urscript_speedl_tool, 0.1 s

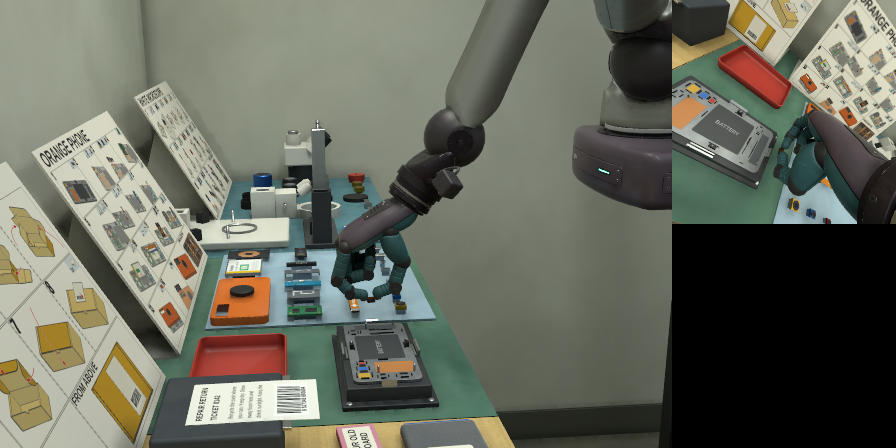R 34 356 958, 1 100 0, -100 1 -6, 0, tips 18 34 106, 19 55 108, 6 43 67, -9 41 60, -21 40 54. Base. Camera 406, -1 25 97, 100 2 0

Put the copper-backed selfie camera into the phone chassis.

speedl(in_tool([0.281, 0.006, 0.009, 0.00, 0.00, 0.00]), a=5)
rq_move(255)
set_thumb([0.000, 0.000, 0.000])
set_index([0.000, 0.000, 0.000])
set_middle([0.000, 0.000, 0.000])
set_ring([0.000, 0.000, 0.000])
set_little([0.000, 0.000, 0.000])
set_base([0.000, 0.000, 0.00])
